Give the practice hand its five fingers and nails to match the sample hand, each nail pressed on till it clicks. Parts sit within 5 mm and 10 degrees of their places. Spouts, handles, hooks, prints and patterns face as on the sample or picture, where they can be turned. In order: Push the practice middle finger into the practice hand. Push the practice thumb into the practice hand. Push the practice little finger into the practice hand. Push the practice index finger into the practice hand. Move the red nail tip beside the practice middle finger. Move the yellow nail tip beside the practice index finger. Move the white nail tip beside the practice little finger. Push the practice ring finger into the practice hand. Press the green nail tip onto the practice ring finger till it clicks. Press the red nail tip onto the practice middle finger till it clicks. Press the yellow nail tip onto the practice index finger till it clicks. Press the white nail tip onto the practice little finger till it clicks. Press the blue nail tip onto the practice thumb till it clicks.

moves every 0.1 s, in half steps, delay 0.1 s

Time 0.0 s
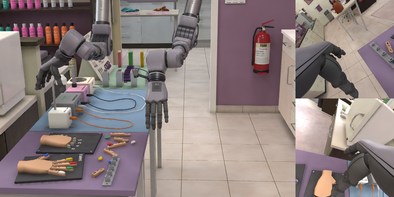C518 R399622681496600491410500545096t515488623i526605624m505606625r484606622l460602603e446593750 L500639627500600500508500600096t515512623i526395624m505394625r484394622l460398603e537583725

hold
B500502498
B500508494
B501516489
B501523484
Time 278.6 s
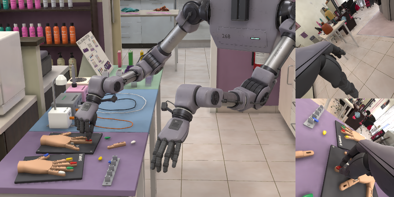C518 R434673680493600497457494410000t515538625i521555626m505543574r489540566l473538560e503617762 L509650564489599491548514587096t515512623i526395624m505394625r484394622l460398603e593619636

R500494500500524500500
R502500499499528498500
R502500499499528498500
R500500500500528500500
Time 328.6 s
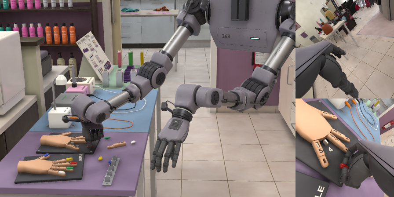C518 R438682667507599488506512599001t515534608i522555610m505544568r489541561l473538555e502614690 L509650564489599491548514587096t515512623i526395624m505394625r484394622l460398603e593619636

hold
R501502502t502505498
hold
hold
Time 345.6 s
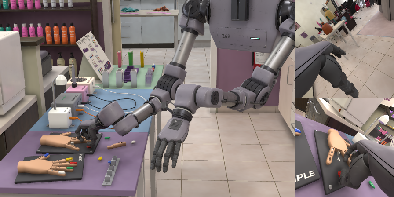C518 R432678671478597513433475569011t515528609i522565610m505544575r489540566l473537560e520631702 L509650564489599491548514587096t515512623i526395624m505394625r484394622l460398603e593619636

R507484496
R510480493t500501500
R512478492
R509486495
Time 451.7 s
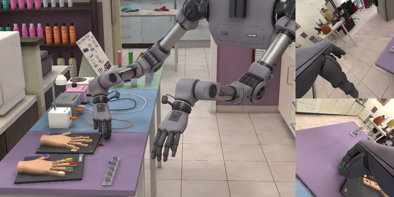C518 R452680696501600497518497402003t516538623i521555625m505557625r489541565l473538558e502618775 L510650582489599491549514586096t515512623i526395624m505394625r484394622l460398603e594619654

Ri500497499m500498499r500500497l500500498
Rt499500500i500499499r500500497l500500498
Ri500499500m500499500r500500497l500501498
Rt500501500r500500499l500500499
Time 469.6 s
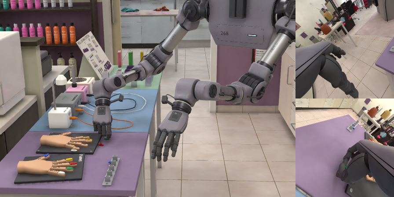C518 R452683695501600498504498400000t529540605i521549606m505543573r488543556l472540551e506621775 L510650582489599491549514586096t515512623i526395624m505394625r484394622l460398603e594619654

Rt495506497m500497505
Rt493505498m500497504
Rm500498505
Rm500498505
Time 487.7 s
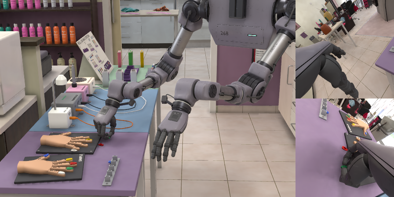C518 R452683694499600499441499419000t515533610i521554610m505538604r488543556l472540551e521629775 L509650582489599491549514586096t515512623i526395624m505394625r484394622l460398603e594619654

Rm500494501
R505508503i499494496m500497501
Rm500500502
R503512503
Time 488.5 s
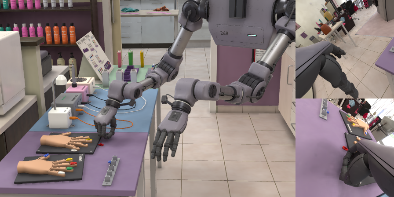C518 R453684694499600499441499419000t517538608i521549605m505540602r488543556l472540551e521630775 L509650582489599491549514586096t515512623i526395624m505394625r484394622l460398603e594619654

Rm500505507
Rm500499504
Rm500494501
R503508503m500491499
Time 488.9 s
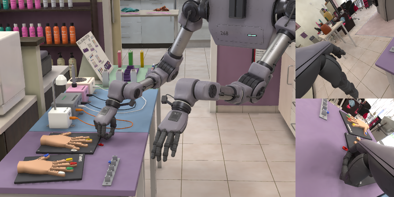C518 R453684694499600499441499419000t517538608i521549606m505539603r488543556l472540551e521630774 L509650582489599491549514586096t515512623i526395624m505394625r484394622l460398603e594619654

R503506503m500491498
R501504502500500500500m500494500
R499498498m500500503
R499496498m500504503
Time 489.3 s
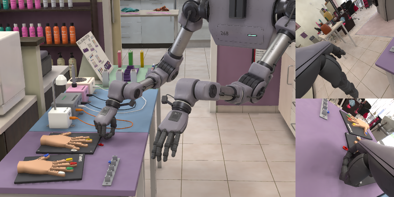C518 R453684694499600499441499419000t517538608i521549606m505533604r488543556l472540551e521630774 L510650582489599491549514586096t515512623i526395624m505394625r484394622l460398603e594619654

R500490500m500505502
R498484501m500504501
R493478504
R487476511
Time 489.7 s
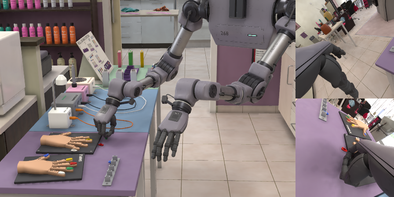C518 R452681694499600499441499419000t517539607i521550607m505537604r488543556l472540551e519628776 L510650582489599491549514586096t515512623i526395624m505394625r484394622l460398603e594619654

R487478511
R492488507
hold
hold
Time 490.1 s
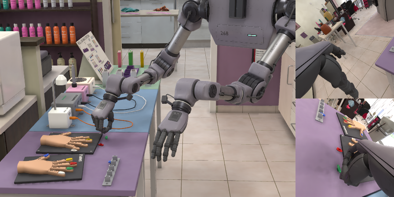C518 R450678696499600499441499419000t517539607i521550607m505537604r488543556l472540551e517626779 L510650582489599491549514586096t515512623i526395624m505394625r484394622l460398603e594619654

hold
Rt498497501i501507503m500502480r500497510l501497509
Rt498493501i501511503m500506472
Rt498490501i501513502
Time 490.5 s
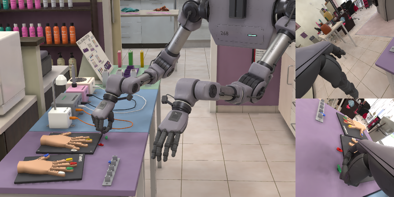C518 R450678696499600499441499419000t516537608i522555609m505538585r489540563l473537558e517626778 L510650582489599491549514586096t515512623i526395624m505394625r484394622l460398603e594619654

Rt500491501i501509501m500504491
Rt500495500m500502497
Rm500501498
hold
hold
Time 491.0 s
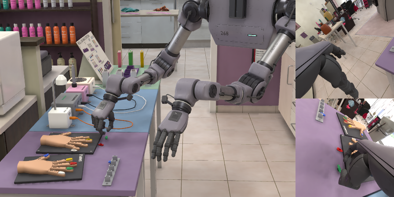C518 R450678696499600499441499419010t516528608i522564610m505543575r489540566l473537560e517626778 L510650582489599491549514586096t515512623i526395624m505394625r484394622l460398603e594619654

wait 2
R498490501498510501500
R496480499495524504500
R492484501490544507500
R490492501486562509500
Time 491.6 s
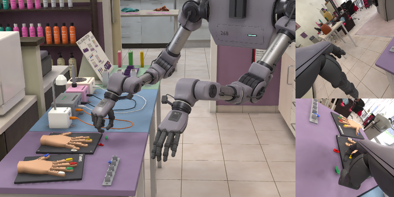C518 R449675696496600495427494432010t516528608i522564610m505543575r489540566l473537560e520628778 L509650582489599491549514586096t515512623i526395624m505394625r484394622l460398603e594619654

R488498502487570512500
R485500500486576517500
R489504499488570516500
R492508501492562515500
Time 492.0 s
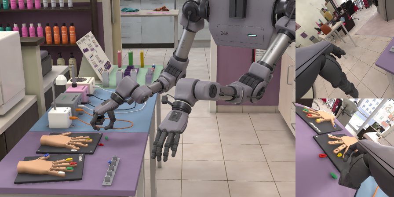C518 R446675696483598491404481478010t516528608i522564610m505543575r489540566l473537560e532635767 L510650582489599491549514586096t515512623i526395624m505394625r484394622l460398603e594619654

R492516501497546511500
R495520497499528509500
R497514499499512504500
hold
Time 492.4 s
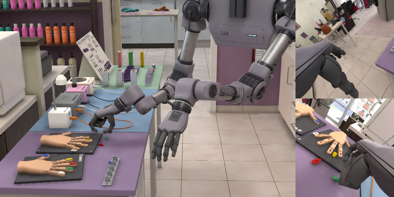C518 R445678696475597494403475502010t516528608i522564610m505543575r489540566l473537560e536638759 L510650582489599491549514586096t515512623i526395624m505394625r484394622l460398603e594619654

hold
hold
R500508500
R501516502500502500500
R501516502
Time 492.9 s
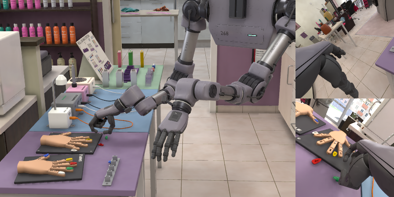C518 R444679696475597494403475502010t516528608i522564610m505543575r489540566l473537560e537638758 L510650582489599491549514586096t515512623i526395624m505394625r484394622l460398603e594619654

R501514502
R504508501
R507504502
R509502501
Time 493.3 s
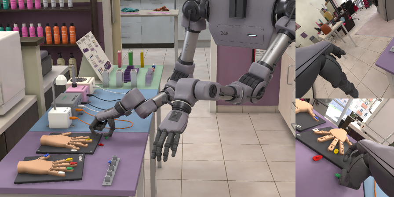C518 R445681696475597494403475503010t516529608i522564610m505543575r489540566l473537560e537638758 L510650582489599491549514586096t515512623i526395624m505394625r484394622l460398603e594619654

R507502502t500499501
R504502501
hold
Rt500498501
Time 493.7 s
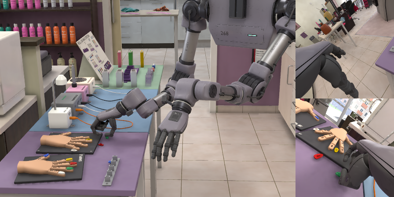C518 R446681697475597494403475503010t516529608i522564610m505543575r489540566l473537560e538639758 L510650582489599491549514586096t515512623i526395624m505394625r484394622l460398603e594619654

hold
hold
R500500500
R500496500
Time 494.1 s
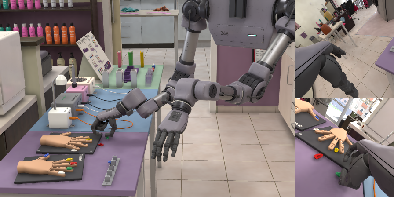C518 R446681697475597494403475503010t516529608i522564610m505543575r489540566l473537560e538639759 L510650582489599491549514586096t515512623i526395624m505394625r484394622l460398603e594619654

R503494501501500497500
R507492502502500493500
R512490505503500484500t500501500
R519490508507500475500
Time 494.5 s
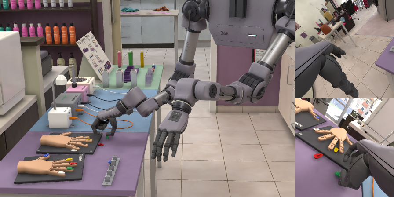C518 R447680697479598495402479503011t516527609i522564610m505543575r489540566l473537560e537638759 L510650582489599491549514586096t515512623i526395624m505394625r484394622l460398603e594619654

R521490508508500472500
R521492506507500475500
R514496504503500484500
R507498502502500493500
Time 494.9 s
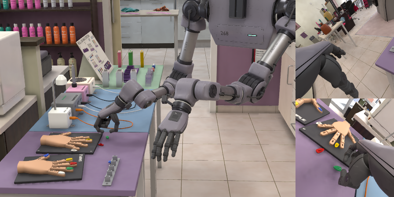C518 R453678699497600500400497502010t516528609i522564610m505543575r489540566l473537560e535638759 L510650582489599491549514586096t515512623i526395624m505394625r484394622l460398603e594619654

hold
hold
hold
hold
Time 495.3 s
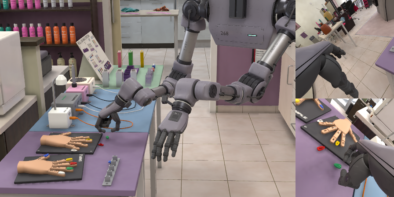C518 R453678699499600500400499502010t516528609i522564610m505543575r489540566l473537560e534638758 L510650582489599491549514586096t515512623i526395624m505394625r484394622l460398603e594619654

R494512495500496500500
R489524493498492501500
R492524494498492501500
R496520499
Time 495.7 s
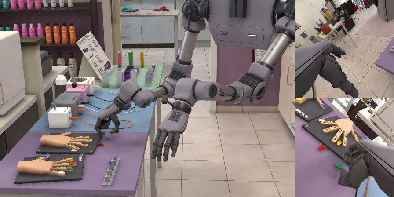C518 R452681698499600500400499499010t516528609i522564610m505543575r489540566l473537560e534638758 L510650582489599491549514586096t515512623i526395624m505394625r484394622l460398603e594619654

R500512500
R499504498
hold
hold
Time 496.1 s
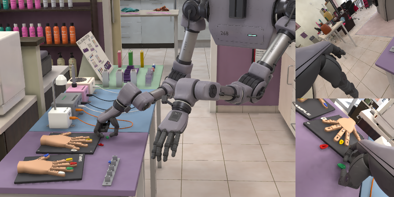C518 R451683698498600499400498497010t516528609i522564609m505543575r489540566l473537560e534638758 L510650582489599491549514586096t515512623i526395624m505394625r484394622l460398603e594619654

hold
R502502499i500502501
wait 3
R503502501501502497500
hold
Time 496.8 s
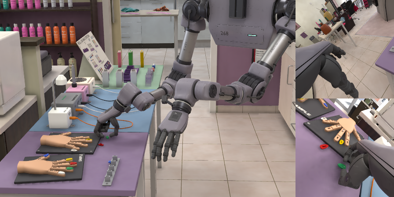C518 R452683698499600500400499498010t516529609i522564609m505543575r489540566l473537560e534638758 L510650582489599491549514586096t515512623i526395624m505394625r484394622l460398603e594619654

hold
hold
Rt500503500i500497500
Rt500503499i500498499m500500499
Rt501511495i499490495m500500497r500501498l500501498
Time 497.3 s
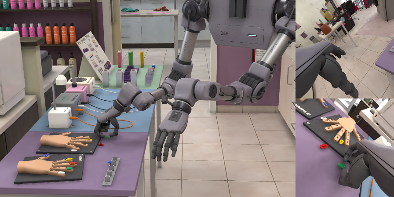C518 R452683698499600500400499498007t516531608i522563609m505543574r489540566l473537560e534638758 L510650582489599491549514586096t515512623i526395624m505394625r484394622l460398603e594619654

R500502500t502518491i499484491r500500497l500500497
Rt503519490i499483490m500500497r500500497
Rt501512495i499490495m500500497r500500497l500500498
Rt499491504i501508506m500500503r500500503l500500503
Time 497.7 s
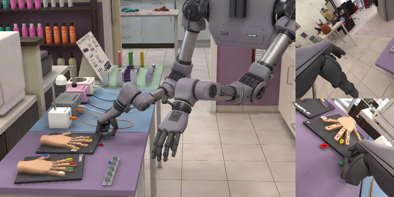C518 R452684698499600500400499498000t517542604i522553604m505543571r489540562l473537557e534638757 L510650582489599491549514586096t515512623i526395624m505394625r484394622l460398603e594619654

Rt499490505l500500503
hold
Rt499494503
hold
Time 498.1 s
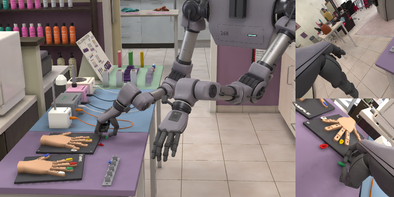C518 R452683698499600500400499498004t516533608i522560609m505543574r489540566l473537559e534638758 L510650582489599491549514586096t515512623i526395624m505394625r484394622l460398603e594619654

Rt500500501
R502502499501500502500t500501500
R503502501499500503500
hold
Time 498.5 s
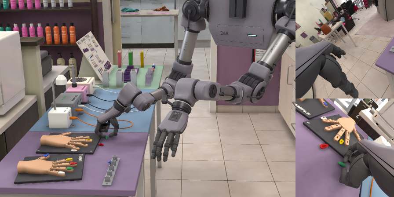C518 R452683698498600499400498498004t515533609i522560610m505543574r489540566l473537559e535638758 L510650582489599491549514586096t515512623i526395624m505394625r484394622l460398603e594619654

R503500501
R503500501501500502500
hold
R502502499
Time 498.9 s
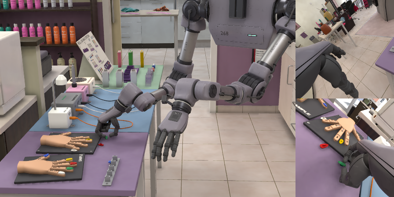C518 R452683698497600499400497498004t515533609i522561610m505543574r489540566l473537559e535638758 L510650582489599491549514586096t515512623i526395624m505394625r484394622l460398603e594619654

hold
Ri500499500
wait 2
R503500497
R505500496
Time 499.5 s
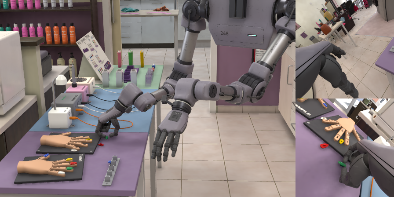C518 R452683698497600499400497498004t515533609i522560610m505543574r489540566l473537559e536638758 L510650582489599491549514586096t515512623i526395624m505394625r484394622l460398603e594619654

R506500498
R506500500
R507500502
R507500502
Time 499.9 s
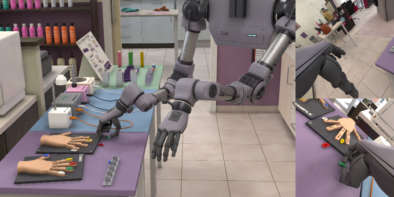C518 R454683698497600499400497498004t515533609i522560610m505543574r489540566l473537559e537638758 L510650582489599491549514586096t515512623i526395624m505394625r484394622l460398603e594619654

R507500502
R505500503
hold
hold
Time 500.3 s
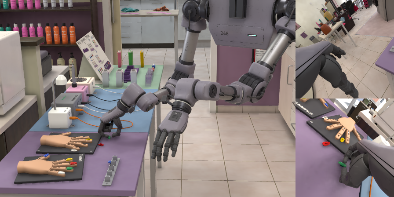C518 R455684698497600499400497498004t515533609i522560610m505543574r489540566l473537559e538638758 L510650582489599491549514586096t515512623i526395624m505394625r484394622l460398603e594619654

hold
Rt500497500i500504500
Rt500495500i500505500
Rt500496500
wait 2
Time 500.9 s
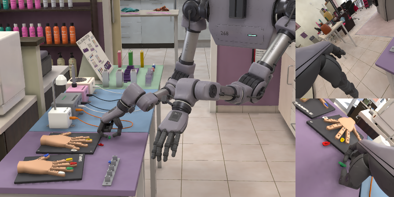C518 R455683698497600499400497498010t515528609i522565610m505543574r489540566l473537559e538638758 L510650582489599491549514586096t515512623i526395624m505394625r484394622l460398603e594619654

hold
R499494498498500501500
R497486499
R499480503
R500476506501498497500
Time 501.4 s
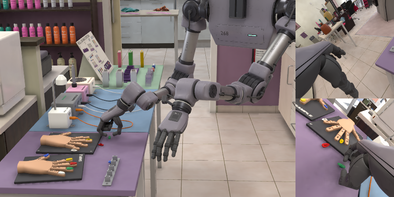C518 R455681698497600499400497498010t515528609i522565610m505543574r489540566l473537559e537638759 L510650582489599491549514586096t515512623i526395624m505394625r484394622l460398603e594619654

R501480508501498496500
hold
R501498502
hold
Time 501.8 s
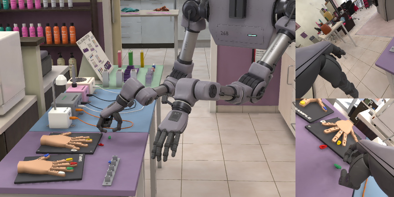C518 R455678699499600499400499497010t515528609i522565610m505543574r489540566l473537559e536638761 L510650582489599491549514586096t515512623i526395624m505394625r484394622l460398603e594619654

hold
R491500499499506509500
R484500495497512518500
R479500492495514525500
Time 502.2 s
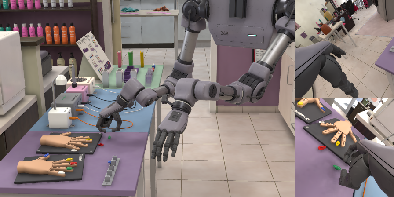C518 R453678699492600498400492502010t515528609i522565610m505543574r489540566l473537559e537638759 L510650582489599491549514586096t515512623i526395624m505394625r484394622l460398603e594619654

R477502493496514527500
R480504496497512522500
R486510496497510518500
R493514498
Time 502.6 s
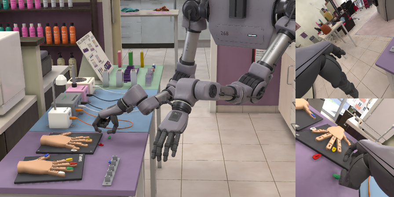C518 R448679697475597497404476511010t515528609i522565610m505543574r489540566l473537559e539639756 L510650582489599491549514586096t515512623i526395624m505394625r484394622l460398603e594619654

R499516498
R504510501
R509506501
R509502501
